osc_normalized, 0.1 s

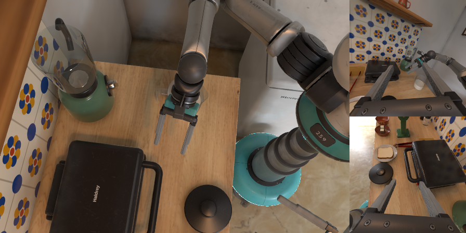R 402 -228 208, 56 35 -75, 53 -85 0, 65. L 359 52 384, 31 -95 -7, -87 -31 39, 80. Camera 517 -57 1072, -19 -25 -95, -79 61 0

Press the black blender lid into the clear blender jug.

[0.004, 0.130, -0.076, 0.021, -0.021, 0.077, -0.66, 0.000, 0.000, 0.000, 0.000, 0.000, 0.000, -1.00]
